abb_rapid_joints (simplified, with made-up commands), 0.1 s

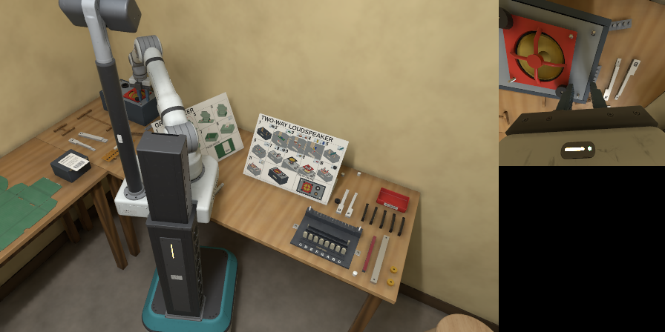R joints -31 56 71 0 54 37, 637 342 946, 0 0 -100, -11 -99 0, 31. Torso joints 599. Base. Camera -963 -294 2012, 73 3 -68, 8 -100 5
MoveAbsJ [-30.7,56.1,70.7,-0.1,53.5,36.9], v10, fine, tool0;
g_MoveTo 30.8;
Set_torso [599.0];
Set_base [0.0,0.0,0.0];

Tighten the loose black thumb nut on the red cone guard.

MoveAbsJ [-31.7,54.9,73.4,0.1,52.2,37.6], v150, fine, tool0;
g_MoveTo 31.2;
Set_base [-0.1,0.0,0.0];
